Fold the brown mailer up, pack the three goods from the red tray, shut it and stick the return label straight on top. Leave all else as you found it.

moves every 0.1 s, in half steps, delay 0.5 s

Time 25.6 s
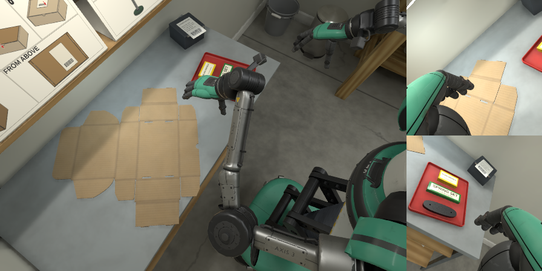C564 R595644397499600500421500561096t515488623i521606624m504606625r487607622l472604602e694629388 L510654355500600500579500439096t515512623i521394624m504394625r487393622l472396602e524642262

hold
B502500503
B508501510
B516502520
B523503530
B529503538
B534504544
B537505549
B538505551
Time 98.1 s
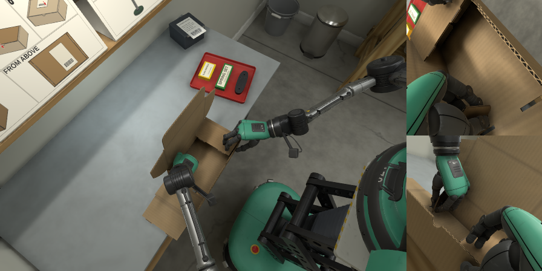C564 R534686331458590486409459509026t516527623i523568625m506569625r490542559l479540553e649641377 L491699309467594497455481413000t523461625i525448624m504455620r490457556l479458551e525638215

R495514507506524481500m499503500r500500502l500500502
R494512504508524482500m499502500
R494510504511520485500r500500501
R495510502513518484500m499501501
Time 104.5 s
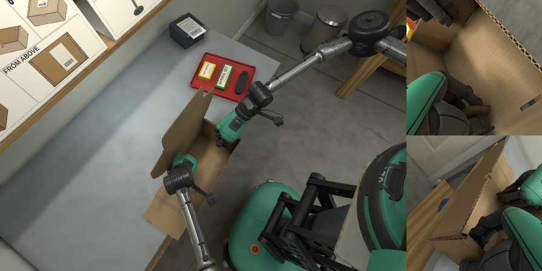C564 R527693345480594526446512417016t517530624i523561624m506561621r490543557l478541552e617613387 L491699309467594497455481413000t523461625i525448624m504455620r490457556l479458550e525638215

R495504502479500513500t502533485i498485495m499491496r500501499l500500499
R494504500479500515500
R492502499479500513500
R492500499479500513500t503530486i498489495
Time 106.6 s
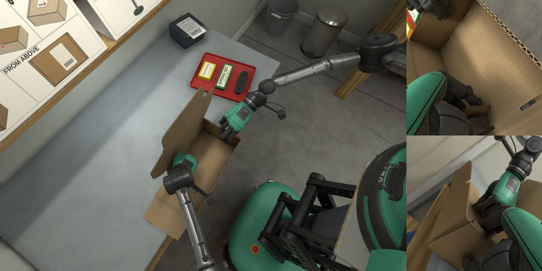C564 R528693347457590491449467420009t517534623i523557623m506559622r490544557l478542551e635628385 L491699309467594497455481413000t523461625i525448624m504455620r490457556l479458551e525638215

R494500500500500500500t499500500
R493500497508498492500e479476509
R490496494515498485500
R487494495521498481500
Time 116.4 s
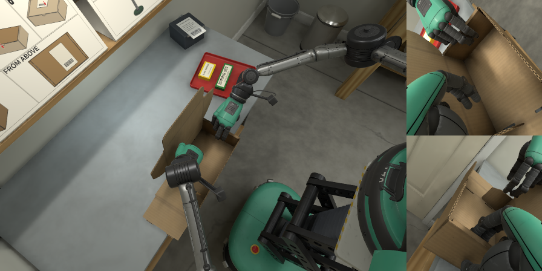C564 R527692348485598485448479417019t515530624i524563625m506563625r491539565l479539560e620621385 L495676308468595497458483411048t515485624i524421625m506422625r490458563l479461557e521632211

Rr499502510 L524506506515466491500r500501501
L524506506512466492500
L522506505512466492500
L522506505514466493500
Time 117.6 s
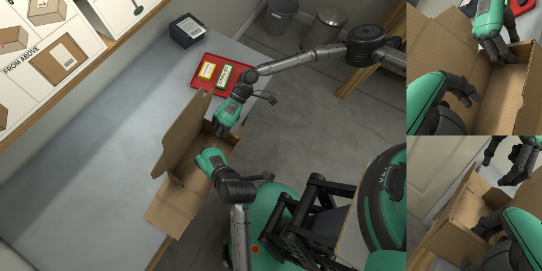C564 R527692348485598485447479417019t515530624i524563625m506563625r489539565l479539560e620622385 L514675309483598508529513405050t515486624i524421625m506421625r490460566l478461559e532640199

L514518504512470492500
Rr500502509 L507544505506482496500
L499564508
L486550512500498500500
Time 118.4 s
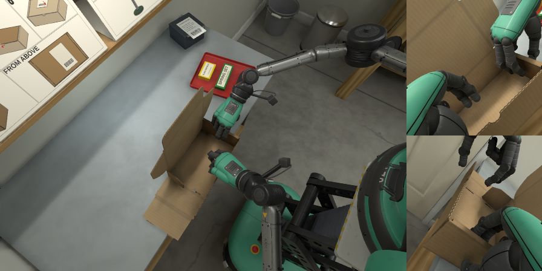C564 R527692348485598485448479417019t515530624i524563625m506563625r491540565l479539559e620622385 L524681311486597518567523429050t515486624i524421625m506421625r490460566l478461559e547653200

R498522495
R498530495r499501509
R498538495 Lt500499500
Rr499502507
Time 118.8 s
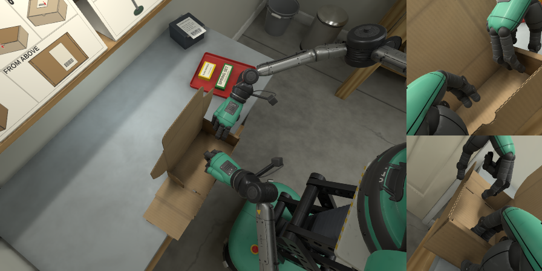C564 R527692348485598485448479417019t515530624i524563625m506563625r491540565l479539559e620622385 L520685313486597519567523430050t515486624i524421625m506421625r490460566l478461559e548654202

R503538499
hold
hold
Rr500501508
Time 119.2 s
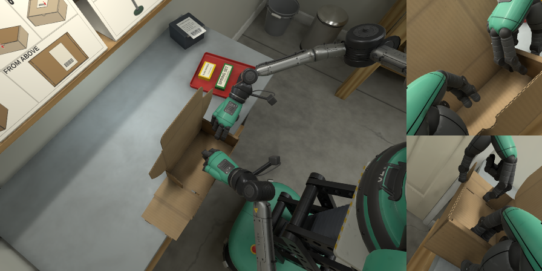C564 R526692348486598485447479418019t515530624i524563625m506563625r490539566l479539559e620621385 L519685314486597519567523430051t515487624i524421625m506421625r490460566l478461559e547654203

hold
L494504504
hold
hold
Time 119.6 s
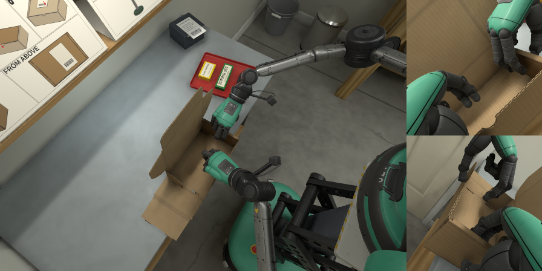C564 R526692348485598485448479417019t515530624i524563625m506563625r490540565l479539559e620622384 L519685314486597519567523430050t515486624i524421625m506421625r490460566l478461559e548654202

hold
L501480492e489490489
R503534499t500497500i500504500m500504500 L507460479501502498500t500497500i500503500m500502500
R500520500t500495500i500506500m500506500r499500509e485500494 L500458459498508499500t500495500i500505500m500504500
R497498501t500497500i500503500m500503500e487488499 L489470439498516499500t500499500i500501500m500500501
R496466500t500493500i500506500m500506500e493478506 L481488421498524499500t500491499i500504499m500504499r500500499
R493438495499500493500t500489500i500511500m500511500r500501503e494468510 L480504407501530498500t500499500i500501500m500502500r499500500
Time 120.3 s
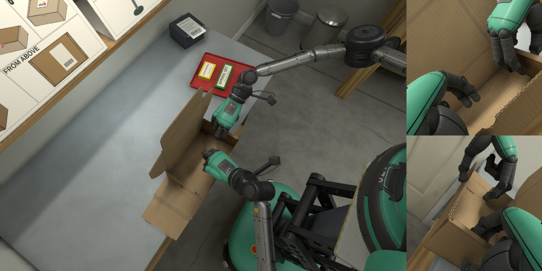C564 R526692348485598485448479417019t515530624i524563625m506563625r490540565l479539559e620622384 L519685314486597519567523430050t515486624i524421625m506421625r490460566l478461559e548654203

R481434479506502490500t500485500i500515500m500515500r500502497 L482510402501532498500t500494500i500504500m500504500
R468454458513504484500t500488500i500512500m500511500r500502495 L484508402500532500500t501485497i499508499m500508498r500500497l501500498
R452480443519508480500i500506500m500506500 L482510404500530500500t500501500i500499500m500499500r501500500l501500500
R446504443522510479500r500500498 L479512411501528498500i500497501
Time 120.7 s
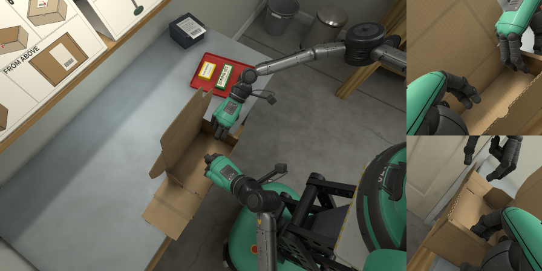C564 R526691348487598485447480417027t515526624i524568625m506568625r490539570l479539559e619620385 L519677305487597519563523426044t515483624i524424625m506424625r490460566l478461559e544646193

R461538458515506485500r500500498 L487508443499520497500r500500502
R481566477507502494500e462520467 L495502476l500500501
R497584492r500499499e482536475 L502500496
R503584499r501499499e490540478
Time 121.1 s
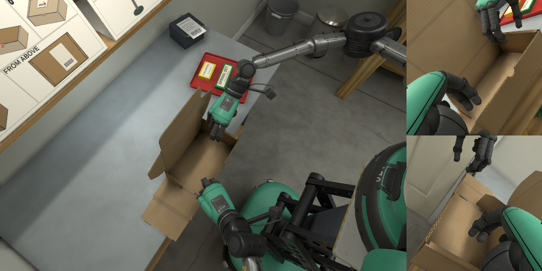C564 R522680344495599489445488418056t515512624i524582625m506582625r489541571l479539559e614613385 L516678285491597522545523414031t516474623i524429625m506429624r490460565l479461559e540617172

R504572502e495540481
R500550500r500499499
R500530500
Rr500500499
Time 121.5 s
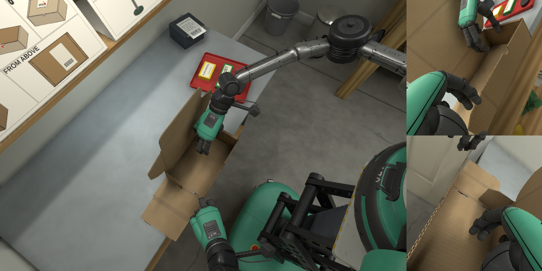C564 R514686336506600500440503420060t515509624i524584625m506584625r489542568l479539559e600612377 L513680273495597523532523408039t515480624i524426626m506426625r490460566l479461559e537593170

Rm500504502
Ri500503501m500505503
Rt500501501m500506503 L495504502
Rt500502501m499507503 L493522497504500502500
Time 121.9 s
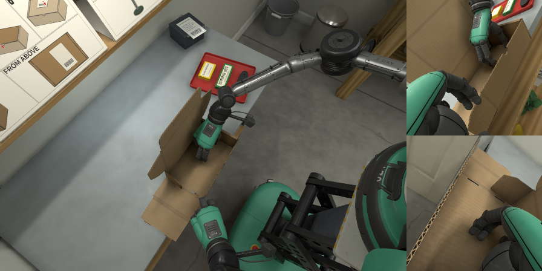C564 R514699335504600499441502420058t515509624i524583625m507581624r490541567l479539559e598619373 L513679273495597522533523408040t515480624i524426626m506425625r490460566l479461560e537593170

Ri499504501m499508503 L489544491506500502500
Ri499504500 L485554489508500501500
Rt500501500m499509503 L482552492506498500500
Ri500505500 L475534498
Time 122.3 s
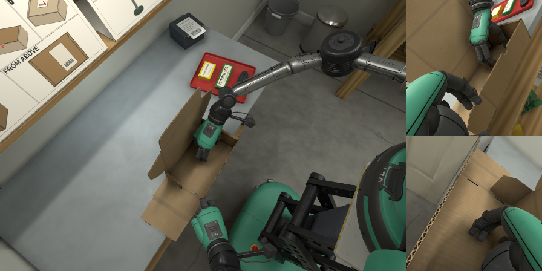C564 R514699335503600499441501420058t515508624i524582625m507581624r490540566l479539559e598619373 L514680273495597522533523408040t515480624i524426626m506425625r490460566l479461560e537593170

Ri500504500m499510503 L463514506498498499500
Rm499511503 L453500515494496498500
L451498529491492496500m500500501
Rm499512503 L459498541489488495500e481538525
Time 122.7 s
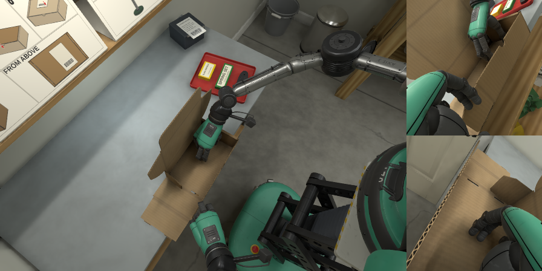C564 R514699335503600499441501420058t515509625i524583626m506581625r490540566l479539559e598619373 L512687271494596526532527409040t515480624i524426626m506425625r490460566l479461560e538599169

L471498553488482493500
Ri501501500m499513503 L484496558488474493500m501498500
Rm499514503 L500496556488470493500m500499500
Rt500501499i501500499 L511496552489468495500i500498500
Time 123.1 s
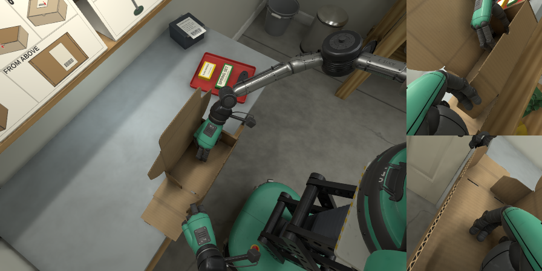C564 R514699335503600499441501420059t515509625i523585626m506581625r490540566l479539559e598619373 L506691272493596526534527410039t515480624i524426626m506426625r490460566l479461560e538605171

Rm498515503 L519498547491466496500
Ri500499500m498516503 L527498544493466495500t500498501i501501500m500503500
Ri499498500 L530498547493468495500t500496500i500504499m500503499r500500499l500500499
Rm498517503 L529500549495472496500t500491499i500506499m500505499r500500497l500500497
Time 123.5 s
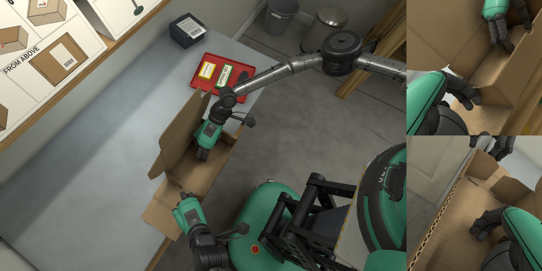C564 R514699335503600499441501420060t515509625i523586626m507581624r490540566l479539559e599619373 L501690282495598517547517413039t515480624i523427626m506426626r490460566l479461560e534615177

Ri500499500 L523500538497476497500t501485497i499508499m500507498
Rt500501501m498518503 L514502523499480497500t501484496i500508499m500507498r500500497l501500497
Rm498518503 L507502514500482500500r500500497
Rm498519503 L504502510502484501500t503487497i500506499m500505499r500500497l501499498
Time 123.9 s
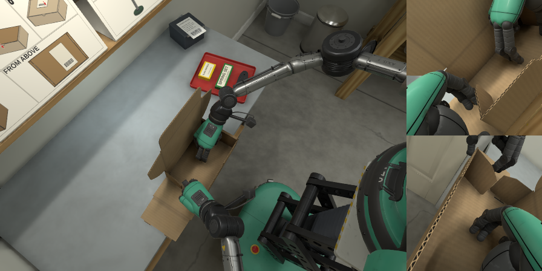C564 R514699335502600499441500420060t515509624i524586625m506582624r490540566l479539559e599619373 L505689291496600509566509426039t515480624i523427626m506426626r490460566l479461560e533629185

Rm499519503 L506502507502488501500i499505499r500500497l500499498
L504502506500492500500t503490498i499505499m500504500r500500497l500500498
L503502503t503490498i500504499m500503500l500500498
Rm499519503 L501502503500498500500i500504499m500503500r500499498l500499498
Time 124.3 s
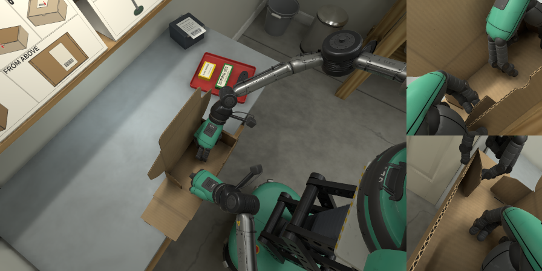C564 R514699335502600499441500420059t515509624i524584625m506582624r490540566l479539559e599619374 L511689298498600506579505439023t514472623i523435625m506434624r490460563l479461557e534639194

Rt500499500 L502502501t502491497i500504499m500503499r500499498l500499498
Rm499520503 L502504501t502492498i500505499m500503500
Li499507499r499499499l500499499
Lt502492498i499508498m500503499
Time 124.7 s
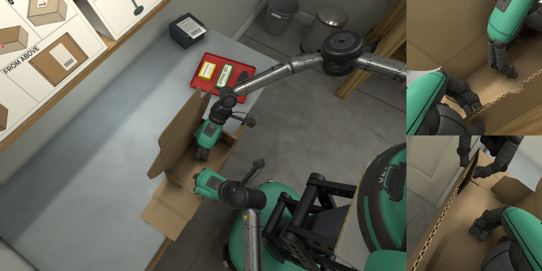C564 R514699335503600499440501420059t515510624i524584625m506583624r490540566l479539559e599619373 L513689299497600506584506446010t514465622i522441624m506439623r490460559l479460554e536642197

Lt502491498i499509498m500504499r500499499
Lr500498499
Rt500498500 L499504502t502493498i499505498m500502499r500499500
Rm500521502 L499500502t500498499i500501499m500500499r500501500
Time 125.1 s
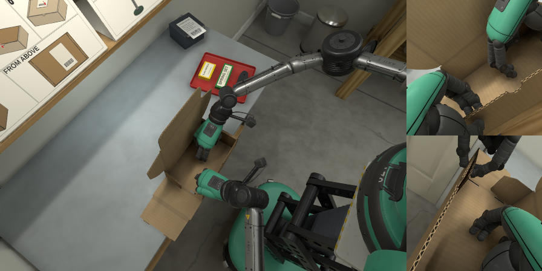C564 R514699335503600499440501420059t515510624i524584625m506583624r490540566l479539559e599619374 L514689299496600505584506447006t515462622i523441624m506442623r490459557l479459552e536643197

L499496502t500500499i500499500m500499500e494494498
L497488501t500501500i500499500m500498500
L497476501t500502500i500498500m500498500
L496454500t500503500i500498500m500497500
Rm499521502 L489444491504498502500
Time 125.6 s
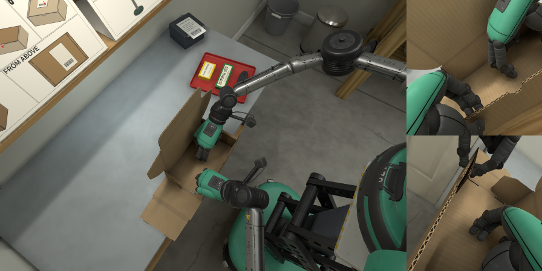C564 R514699335502600499440501420059t515510624i524584625m506583625r490540566l479539559e599619374 L514689299496600506585506447005t515463623i523442625m506444623r490457556l478458551e536643197

Rt499497500 L469460465516494509500t500509501i500492500m500491501r500501502l500502503
L451484441526490515500t501514501i500488500m500487501r500501506l500501503
Rt499496500 L442494430531488519500i500489500m500489501r500501505l501502506
Rm499520502 L443498429530488521500t501508501m500494501
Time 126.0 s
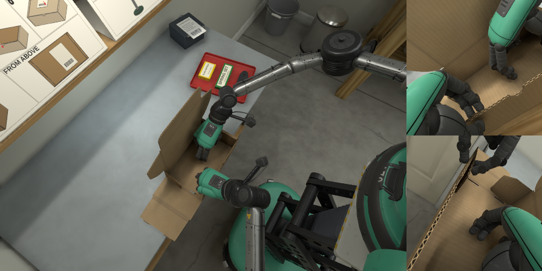C564 R514699335503600499440501420058t515510624i524584625m507583624r490540566l479539559e599619374 L514686299497600506584506447009t514464623i523439625m506441623r490459556l478458551e535642197

L449506429530488521500r500500502l500500503e518412432
L456514428530488521500r500500502l500500502
Rt499496501m499519503 L465526423531488519500m500499500r500500502l500500502
L471538419531490519500r500500502
